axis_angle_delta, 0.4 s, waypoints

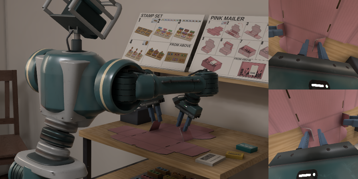R 558 -65 61, 0 34 -94, 0 94 34, 30. L 558 85 61, 1 -34 -94, -1 94 -34, 31. Base. Camera -906 -1229 567, 69 70 -18, 71 -70 2

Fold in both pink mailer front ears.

right position: -7.1 -5.4 2.3; rotation: -1.00 0.01 -0.01 10.3
left position: -7.2 5.3 2.3; rotation: 1.00 0.00 0.01 10.5
base: 0.0 0.0 0.0
